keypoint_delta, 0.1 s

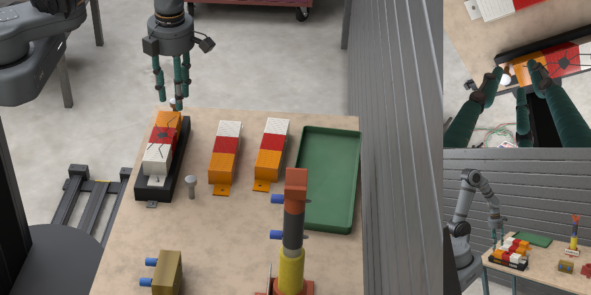R -125 958 1407, 0 100 0, 30 0 -96, 46. Base. Camera 1084, -1 62 79, 100 2 0

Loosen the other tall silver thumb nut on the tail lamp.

R496497523513500502487500497 B500500500
